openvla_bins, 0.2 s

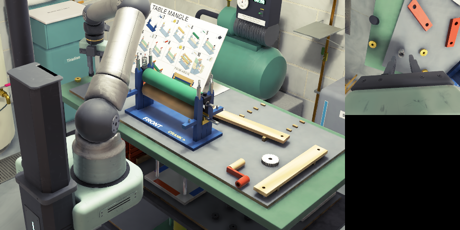R -288 -168 1948, -2 87 50, 96 16 -24, 36. Base. Camera 904, 2 -87 -50

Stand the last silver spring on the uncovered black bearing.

125 132 133 127 126 126 83 128 128 128
